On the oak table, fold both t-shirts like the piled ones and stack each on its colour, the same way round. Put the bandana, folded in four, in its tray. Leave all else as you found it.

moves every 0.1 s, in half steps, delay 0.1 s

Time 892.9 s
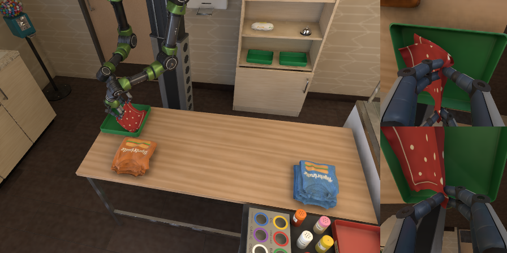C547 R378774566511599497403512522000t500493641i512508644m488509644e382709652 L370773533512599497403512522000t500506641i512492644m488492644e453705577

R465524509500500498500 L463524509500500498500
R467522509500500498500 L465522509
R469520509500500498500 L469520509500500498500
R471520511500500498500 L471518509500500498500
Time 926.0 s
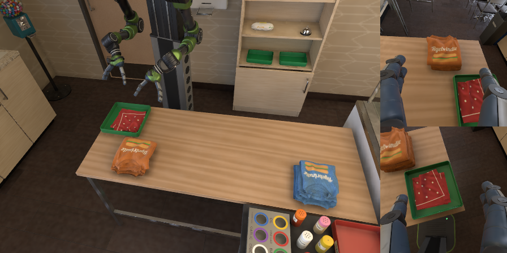C547 R370729569474581447408497540126t500425646i512574647m488574647e392699687 L428724520470561426406495534126t500575645i512426647m488426647e494698634

hold
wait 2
L500502500
hold
L500502498
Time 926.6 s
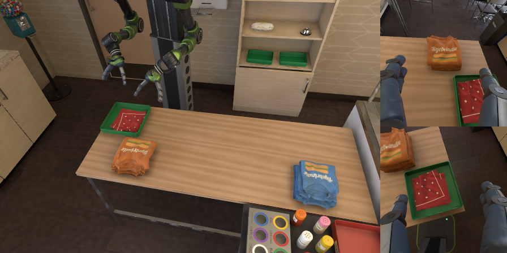C547 R370730569474581447408497540126t500425646i512574647m488574647e392699687 L428725520470561426406495533126t500575645i512426647m488426647e494698634

hold
hold
hold
hold
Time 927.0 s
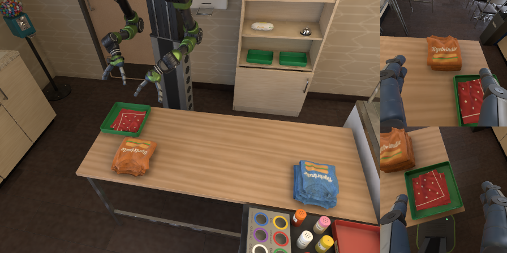C547 R370730569474581447408497540126t500425646i512574647m488574647e392699687 L428725519470561426406495533126t500575645i512426647m488426647e494698634

hold
hold
hold
hold
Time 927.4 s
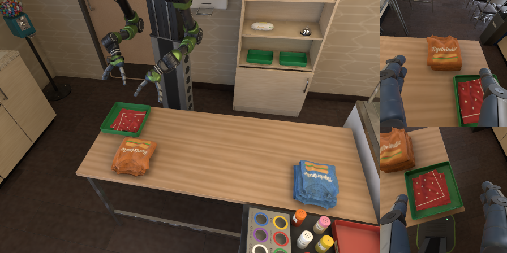C547 R370730569474581447408497540126t500425646i512574647m488574647e392699687 L428725519470561426406495533126t500575645i512426647m488426647e494698634

hold
